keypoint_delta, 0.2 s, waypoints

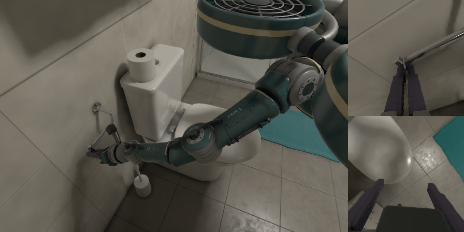R 395 391 706, 0 100 0, 93 0 38, 80. L -312 599 366, -83 49 28, 49 37 79, 5. Camera 1277, -1 74 68, 100 1 0

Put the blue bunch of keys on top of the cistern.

R499501499499499499499499500 L496497494495499488500497500
